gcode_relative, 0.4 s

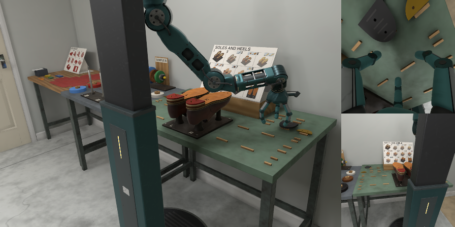R 463 -341 61, 0 0 -100, -95 -33 0, 87, tips 0 -52 153, 45 26 152, -45 26 152. Base. Camera -659 -839 553, 63 69 -35, 72 -69 -6

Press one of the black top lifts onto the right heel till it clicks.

M100 (base) 65.4 0.0 0.1
